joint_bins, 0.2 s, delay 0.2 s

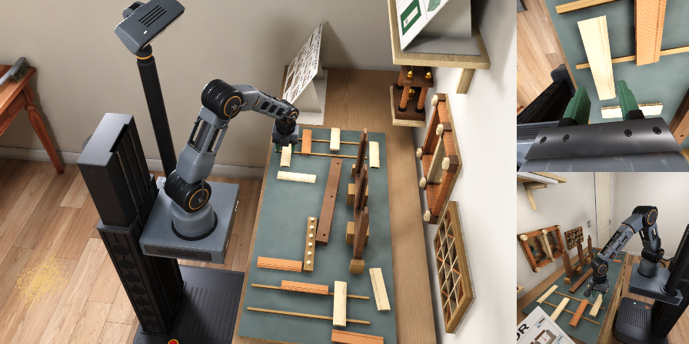R joints -53 27 106 6 42 -43, 329 374 78, 0 11 -99, 100 3 0, 46. Torso joints 502. Base. Camera 477 -956 1322, -13 68 -72, 99 16 -3

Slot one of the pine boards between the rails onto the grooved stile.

128 133 129 129 123 127 124 128 128 128 128
